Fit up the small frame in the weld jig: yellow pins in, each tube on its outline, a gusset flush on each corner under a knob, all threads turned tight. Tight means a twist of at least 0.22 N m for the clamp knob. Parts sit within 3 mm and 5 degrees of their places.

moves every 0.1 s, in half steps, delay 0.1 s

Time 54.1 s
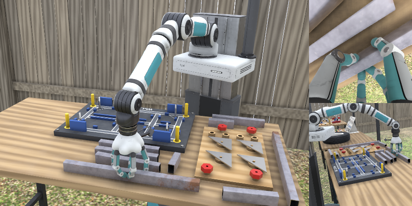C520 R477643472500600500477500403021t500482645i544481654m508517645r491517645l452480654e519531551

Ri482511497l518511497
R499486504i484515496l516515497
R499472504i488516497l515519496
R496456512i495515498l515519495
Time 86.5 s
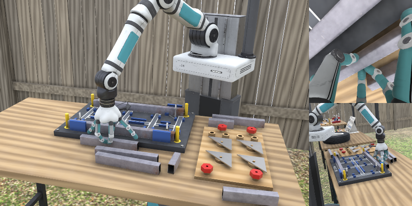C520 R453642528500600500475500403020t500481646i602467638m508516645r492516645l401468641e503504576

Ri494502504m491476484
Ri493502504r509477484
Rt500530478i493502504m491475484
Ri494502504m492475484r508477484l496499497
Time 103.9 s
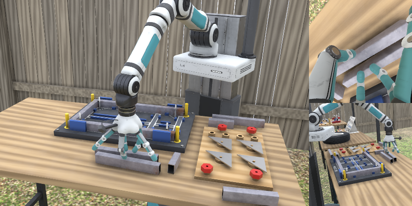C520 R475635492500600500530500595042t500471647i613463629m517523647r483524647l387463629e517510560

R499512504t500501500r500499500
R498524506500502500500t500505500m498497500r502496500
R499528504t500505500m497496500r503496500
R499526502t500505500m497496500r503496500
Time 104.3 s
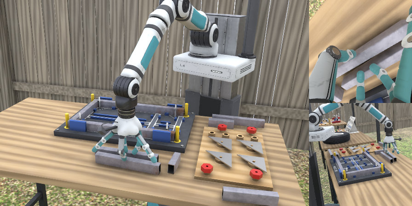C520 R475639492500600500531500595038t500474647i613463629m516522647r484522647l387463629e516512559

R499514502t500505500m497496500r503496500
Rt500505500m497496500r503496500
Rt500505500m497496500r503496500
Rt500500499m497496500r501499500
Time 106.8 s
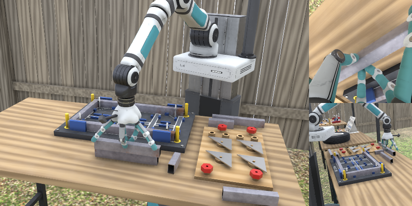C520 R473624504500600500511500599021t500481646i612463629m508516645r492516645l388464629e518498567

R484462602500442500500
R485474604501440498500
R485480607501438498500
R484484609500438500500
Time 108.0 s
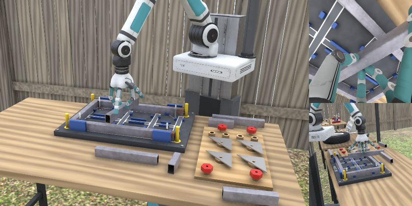C520 R463620571500600499406501535021t500481646i612463629m508516645r492516645l388464629e516475603

R489510578502476501500
R493516551502488501500
R498518528
R500510510
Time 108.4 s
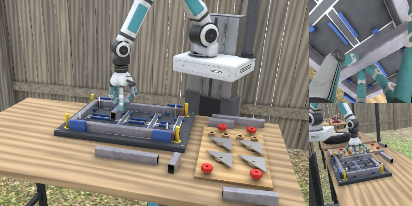C520 R462624583500600500403500523021t500481646i612463629m508516645r492516645l388464629e513476607

hold
hold
R502496501
hold
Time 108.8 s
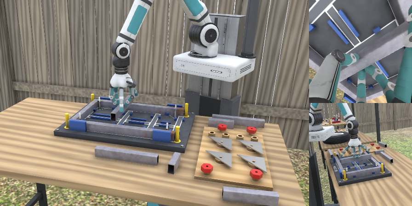C520 R462624584500600500403500524021t500481646i612463629m508516645r492516645l388464629e512476607

hold
R503496500
hold
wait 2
R502498501503500500500
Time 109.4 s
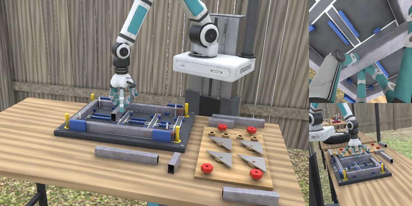C520 R462624583500600500403500524021t500481646i612463629m508516645r492516645l388464629e512476607

R503498500507502497500
R503500500510502497500
R502504501
R500508500
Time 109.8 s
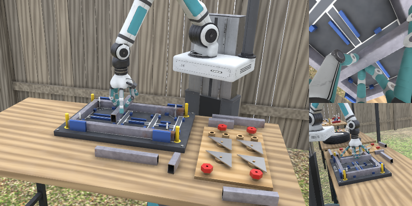C520 R462625583502600505403500524021t500481646i612463629m508516645r492516645l388464629e511478605

R500506500
R501502496
R499500494
R500502497
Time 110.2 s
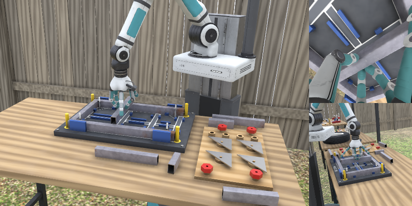C520 R462627582501600505403500524021t500481646i612463629m508516645r492516645l388464629e510479604

R502502501497500500500
R502502501496500502500
R500504503
R502506504497500500500
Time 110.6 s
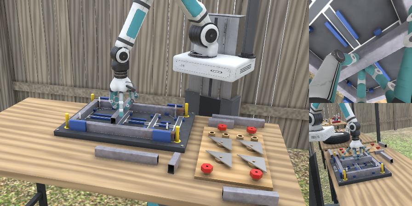C520 R462628582501600503403500524021t500481646i612463629m508516645r492516645l388464629e509479604

R502508504497500500500
R502508504497500500500
R502506504
R500506503
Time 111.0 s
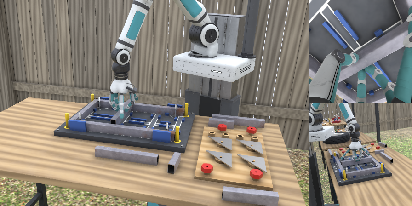C520 R462631583501600502403500524021t500481646i612463629m508516645r492516645l388464629e508480604

R500508503
R502508501499500502500
R502506501
R502506501
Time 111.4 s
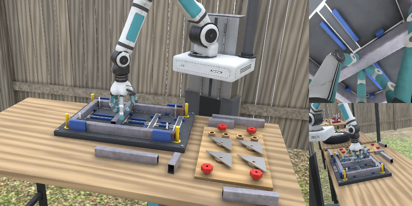C520 R462633583500600501403500524021t500481646i612463629m508516645r492516645l388464629e506482603

R500508503
R502508501
R502506501
R502502501
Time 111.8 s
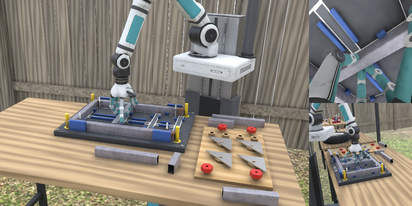C520 R462636583500600501403500524021t500481646i612463629m508516645r492516645l388464629e505483602

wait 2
R502502501t500521487m493485491r508484491
R502504501t500505497m498496498r502496498
Rt500499500m501500500r499500500
Rm501500500r499500500
Rt500500499m501500500r499500500
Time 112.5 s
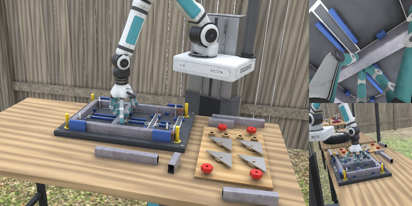C520 R462637583500600501403500524024t500479646i612463629m509518645r491518646l388464629e504484602

Rt500500499m501501500r499501500
Rt500497500m503503500r497503500
R502494504t500492500m507506500r493506500
R500480503t500488500i501500500m510509500r490509500l499500500
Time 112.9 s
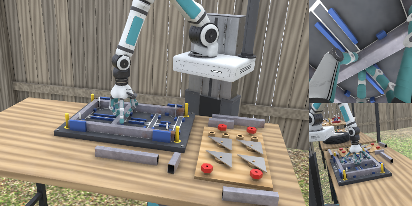C520 R462637583500600501403500524029t500477646i612463629m510520645r490520646l388464629e505484602

R501464498t500491501m508507501r492507501
R507442493
R517426483501498498500
R542438451501492498500
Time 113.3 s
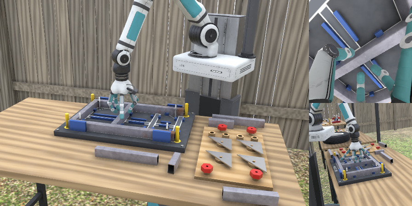C520 R463627582500600501403500524050t500467647i613463629m519527646r481527647l387463629e513477605

R566460422500486500500
R576476407500478500500
R580482405498470499500
R580488405498464499500
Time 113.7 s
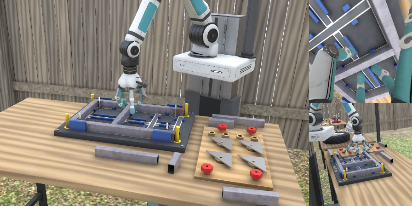C520 R477619564500600502401499511051t500467647i613463629m519527646r481527647l387464629e524473598

R579490406498462499500
R577492405500460497500
R578494404500460497500
R578496404498462499500
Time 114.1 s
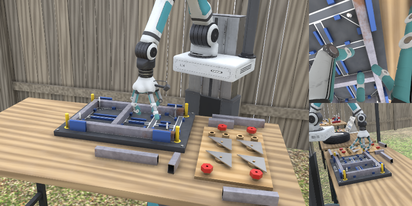C520 R494617543500600502402500482051t500467647i613463629m519527646r481527647l387464629e532473589

R579498406498462499500
R579500406498462499500
R579500406497460498500
R577500405497460498500
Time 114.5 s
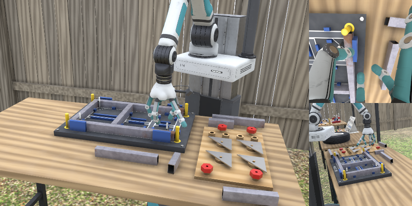C520 R514617518499600502413500451051t500467647i613463629m519527646r481527647l387464629e539477579

R577502405498462499500
R577504405498462499500
R578504408500462497500
R578504408498462499500
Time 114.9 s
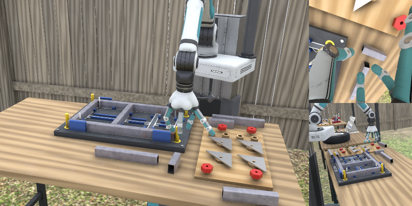C520 R529618499499600502429501430051t500467647i613463629m519527646r481527647l387464629e546484568

R576506407498462499500
R576508407498462499500
R576510407498462499500
R578514408498462499500
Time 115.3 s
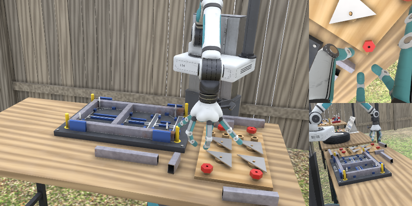C520 R546620478499600502452501412051t500467647i613463629m519527646r481527647l387464629e554496556

R578516408498462499500
R574520410498468499500
R570522415497474498500
R561528428497482498500
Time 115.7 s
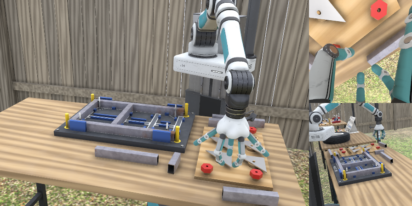C520 R563624457499600502477502403051t500467647i613463629m519527646r481527647l387464629e562516545

R550532440498490499500
R537534455497496500500
R519536477
R505530493
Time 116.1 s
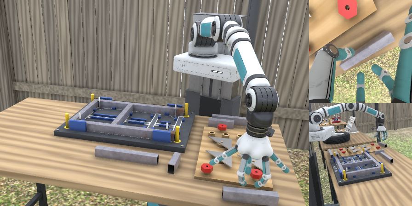C520 R573632445499600501484501401051t500467647i613463629m519527646r481527647l387464629e566536540

R500514500498500499500
R500500503
hold
hold
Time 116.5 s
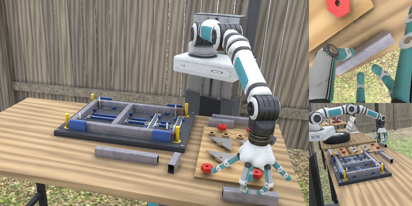C520 R573635444500600501484501401051t500467647i613463629m519527646r481527647l387464629e566538540

hold
hold
R497496505
hold
hold
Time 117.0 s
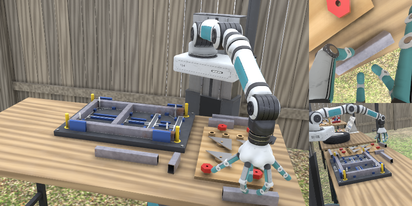C520 R573635444500600500484500401051t500467647i613463629m519527646r481527647l387464629e566537540

hold
R501510506t500504500m499498500r501497500
R504524505t500506500m498496500r503496500
R502528504t500506500r503496500
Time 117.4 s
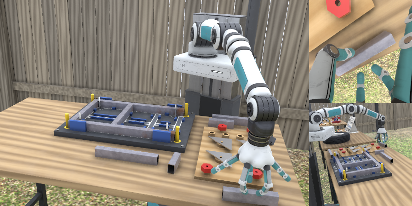C520 R573638445500600501484501401046t500470647i613463629m518526646r482525647l387464629e566540540

R499524504498500499500t500506500m498496500r503496500
R499514504t500506500m497496500r503496500
Rt500506500r503496500
Rt500506500m497496500r503495500
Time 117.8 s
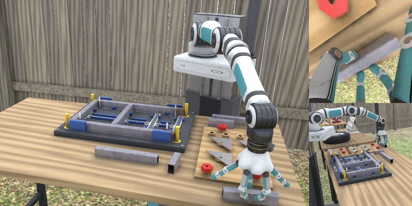C520 R573642445500600500484500401034t500477647i613463629m516521646r485521647l387464629e566542540

Rt500506500m497496500r503495500
Rm497496500r503495499
Rt500500499m497496500r500499499
Rt500509495m497495497r504494496
Rt500522487i497501503m491487491r511485490l503501502
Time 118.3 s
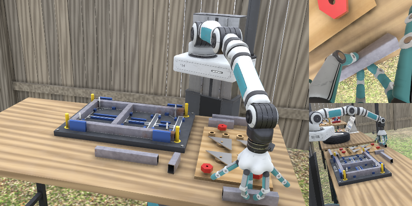C520 R573642444500600500484500401028t500480648i613463629m513518647r487518647l387464629e566542540

Rt500532478i494502505m485479483r516477483l506502505
Rt500533476i493502506m485477482r516475482l506502505
Ri494502505m487477483r514475482l506502505
Rt500531477i494502505m489477484r512474483l506502505
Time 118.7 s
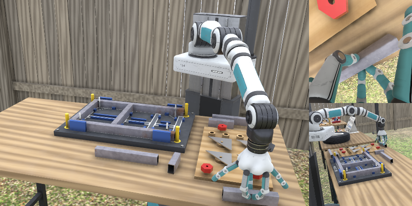C520 R573642445500600500484500401022t500483646i607465634m509518645r491518645l393465634e566542540

Ri494502505m490476485r511474483l506502505
Ri494502504r510474483l506502504
R499494504i497501502m491476485l506502504
R499492504
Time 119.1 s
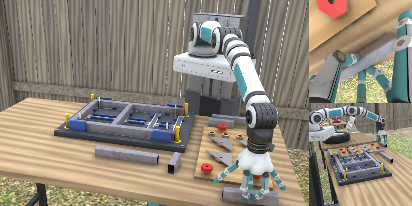C520 R573642445500600500484500401021t500483646i600468640m509517645r491517645l400468640e566542540

Ri497501502r509474483l505502503
hold
Rm492475484r508473483l504501502
hold
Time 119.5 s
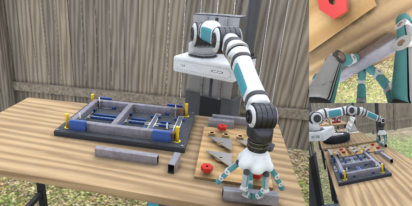C520 R573642445500600500484500401021t500482646i597469642m509517645r491517645l406470643e566541540

Ri506498495l491497493
Rl489496492
Ri507498494l488496491
Ri509497492l488496490
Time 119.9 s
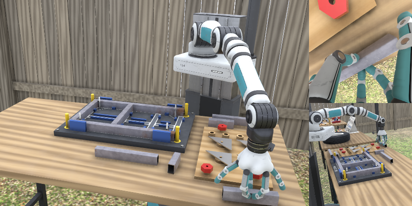C520 R573642445500600500484500401021t500482646i602467638m509517645r491517645l397467636e566541540

Ri510497492
hold
hold
hold
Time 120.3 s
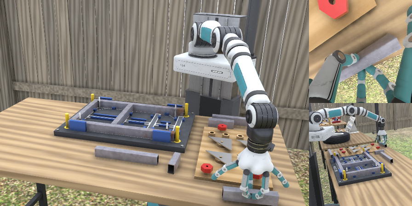C520 R573642445500600500484500401021t500482646i612464630m509517645r491517645l389464630e566541540

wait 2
R498480506
R493464510
R478452524
R461450544
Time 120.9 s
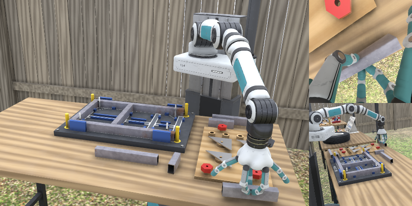C520 R571636447500600500484500401021t500482646i612464630m509517645r491517645l390464630e565533541

R444450561
R434458576
R429466579
R429472579502502501500
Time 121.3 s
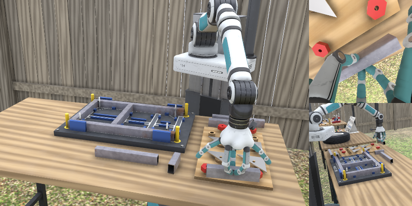C520 R558628461500600499484499401021t500482646i612464630m509517645r491517645l389464630e558510548

R426478580
R426480580
R426482580500502500500
R428482581
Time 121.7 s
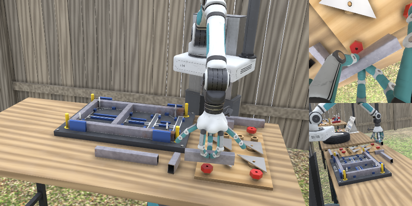C520 R541624479500600499482499402021t500482646i612464630m509517645r491517645l389464630e551496557

R428484581
R426486580502502501500
R425488582
R426490580
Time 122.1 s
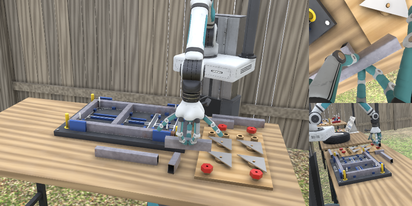C520 R525622496500600499481499402021t500482646i612464630m509517645r491517645l389464630e543487566

R426490580
R426490580500502500500
R428490581
R426492583502502501500
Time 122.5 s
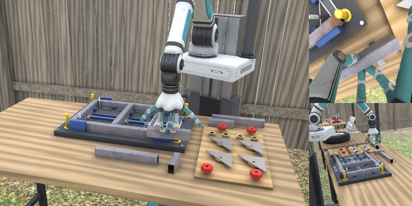C520 R509620514500600499481499402021t500482646i612464630m509517645r491517645l389464630e536481576

R425494582
R426494580502502501500
R426494580
R426494580500502500500
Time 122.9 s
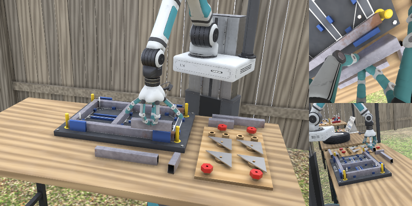C520 R492620531500600500479500402021t500482646i612464630m509517645r491517645l389464630e529478584

R426496580
R426496580
R426498583502502501500
R425498582
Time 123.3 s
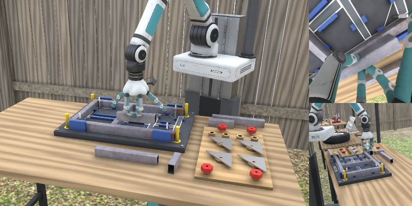C520 R476620549500600500478500402021t500482646i612464630m509517645r491517645l389464630e521477592

R426498580
R426498580
R426500580502502501500
R427500578
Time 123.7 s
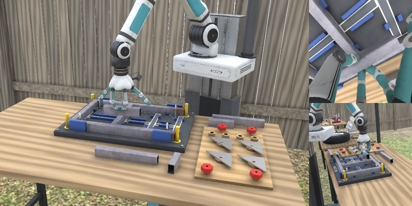C520 R460620566500600500478500403021t500482646i612464630m509517645r491517645l389464630e514478600

R427500578499502502500
R430502578
R436504572
R445506559
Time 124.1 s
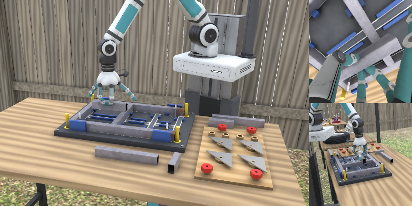C520 R444621583500600499477499403021t500482646i612464630m509517645r491517645l389464630e506481607

R465512539
R483514520
R495508507
R500500503
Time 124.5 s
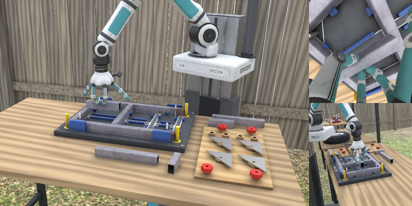C520 R439624589500600499477499403021t500482646i612464630m509517645r491517645l390464630e501484609

hold
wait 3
R503498500
R504500498
hold
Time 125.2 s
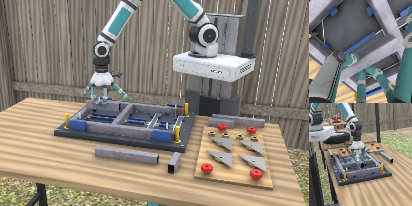C520 R439624589500600500477500403021t500482646i612464630m509517645r491517645l389464630e501484609

hold
hold
R503496502501502496500
R503498502501502491500
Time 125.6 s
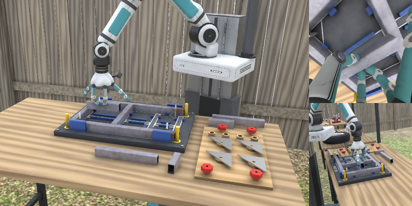C520 R439625588501600500476500403021t500482646i612464630m509517645r491517645l389464630e501484609

R500502503500500493500
R500504503
R503508502
R499506502
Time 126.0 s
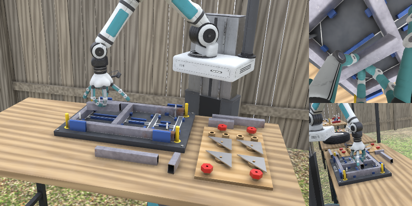C520 R439626589505600500476501403021t500482646i612464630m509517645r491517645l389464630e499486609

R494502501
R496498502
R499500502
R502502501
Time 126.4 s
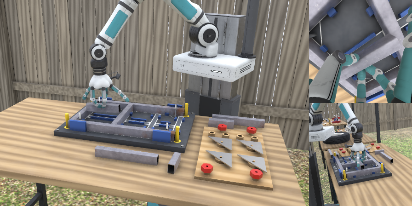C520 R438628589505600500476501403021t500482646i612464630m509517645r491517645l389464630e498487609

R502504501500500503500
R504506501502500504500
R504508501501500506500
R504508501
